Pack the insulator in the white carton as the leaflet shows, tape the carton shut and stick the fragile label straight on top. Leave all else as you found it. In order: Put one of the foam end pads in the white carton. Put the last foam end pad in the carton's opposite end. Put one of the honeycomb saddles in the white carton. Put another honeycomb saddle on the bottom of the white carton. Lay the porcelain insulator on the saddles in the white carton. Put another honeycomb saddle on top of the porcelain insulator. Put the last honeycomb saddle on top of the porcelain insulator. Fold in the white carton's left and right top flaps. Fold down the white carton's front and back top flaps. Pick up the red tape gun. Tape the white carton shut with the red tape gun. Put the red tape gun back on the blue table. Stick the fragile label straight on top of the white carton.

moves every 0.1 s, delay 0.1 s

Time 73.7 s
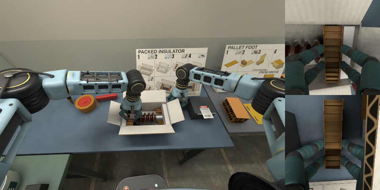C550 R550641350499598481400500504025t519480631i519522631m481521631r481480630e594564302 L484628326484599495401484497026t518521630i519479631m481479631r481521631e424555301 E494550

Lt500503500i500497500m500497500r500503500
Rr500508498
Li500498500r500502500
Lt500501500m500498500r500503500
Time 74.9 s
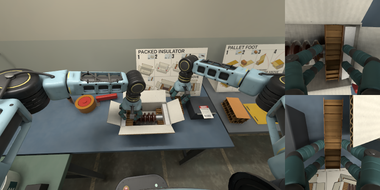C550 R552629353499598481400500504025t519480630i519521631m481521631r481479630e596560301 L484628326484599494401484497035t518526631i519474631m481474631r481526631e423555301 E494550

R503443501502499495500e501477501 L498467499500500499500t500506500i500494500m500494500r500505500e496481498
R492438494504498492500e496472503 L501452498501500494500t500518500i500482501m500482501r500516500
R479439488505498491500e491468505 L499443496502500489500t500529500i500471501m500471501r500528500
R460456479505498490500e482476510 L481450487503500484500t500532500i500467501m500467501r500533500
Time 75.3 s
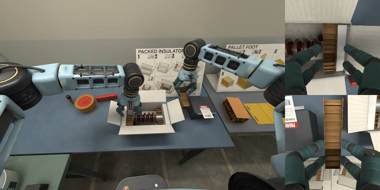C550 R553609353505599484400505503025t519480630i519521631m481521631r481479630e596551301 L483616326488599495401488497054t518536632i519466632m481465632r481535632e418547299 E494550

R445474472504499490500 L464466478504500480500i500473499m500473499r500527499
R435489467504499491500 L459486477504500481500t500514499
R432497466504499491500 L466501481503500485500
R436506467504498492500 L480506488501500491500
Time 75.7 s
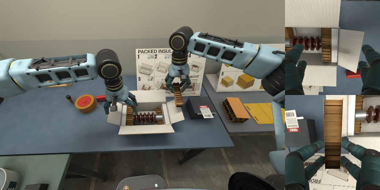C550 R536600345517598490401517502025t519480630i519521631m481521631r481479630e587546307 L474605321509600500400509497112t518564631i519436632m481436632r481565631e398547288 E494550

R446514471504499493500
R463522480503499495500
R479524488502499497500e479506507
R492519494
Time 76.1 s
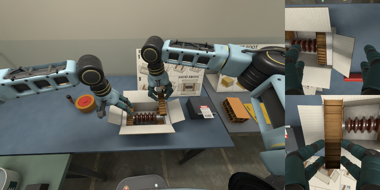C550 R520603337525597494403525501025t519480630i519521631m481521631r481479630e577547311 L471606319514599500401514497112t518566631i519434631m481434631r481566631e394549286 E494550

hold
R500503498 L500500498
hold
hold
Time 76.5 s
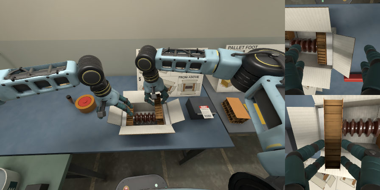C550 R517608336526596495403526501025t519480630i519521631m481521631r481479630e574549312 L471607319514599500401514497112t518566631i519434631m481434631r481566631e394549286 E494550

hold
hold
L501499499
R502500499 L502499499
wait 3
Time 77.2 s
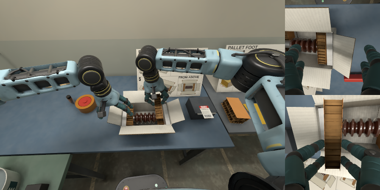C550 R518609336526597495403526501025t519480630i519521631m481521631r481479630e575549311 L471607319514599500401514497112t518566631i519434631m481434631r481566631e394549286 E494550

hold
R503506499501500500500
R505512498
R507517497502501500500
R507518497
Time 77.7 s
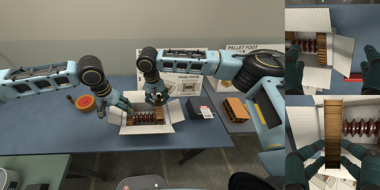C550 R519611336526597495403526501025t519480630i519521631m481521631r481479630e576550311 L471607319514599500401514497112t518566631i519434631m481434631r481566631e395549286 E494550

R506517496498500500500
R503515496494500500500
R502516498491500500500
R501518501490500500500
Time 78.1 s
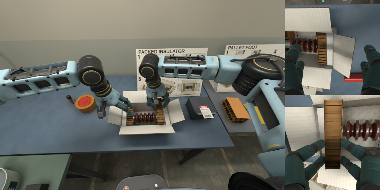C550 R520616335526596494403526501025t519480630i519521631m481521631r481479630e577552311 L471607319514599500401514497112t518566631i519434631m481434631r481566631e394549286 E494550

R501522503491500500500
R501524503493500500500
R502522501
R502518500t500505499i500493498m500493498r500506498
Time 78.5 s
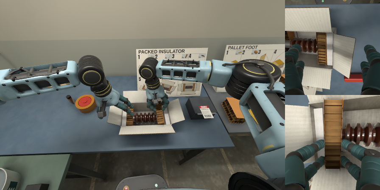C550 R521624336526595482403526498025t519480630i519521631m481521631r481479630e574558312 L471607319514599500401514497112t518566631i519434631m481434631r481566631e394549286 E494550

R502511499t500502499i500497499m500498499r500502499
Rt500499500i500501500m500501500r500499500
R501501499500500500500t500497500i500503500m500503500r500497500
Rt500496500i500503500m500503500r500496500
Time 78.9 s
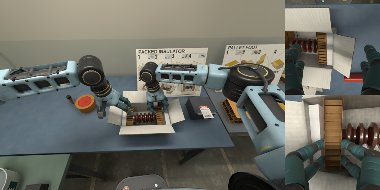C550 R521628336526595482403526498027t519480630i519522631m481522631r481479630e574559312 L471607319514599500401514497112t518566631i519434631m481434631r481566631e394549286 E494550

Rt500497500r500497500
Rt500498500
Rt500498500m500501500
Rt500499500m500501500r500498500
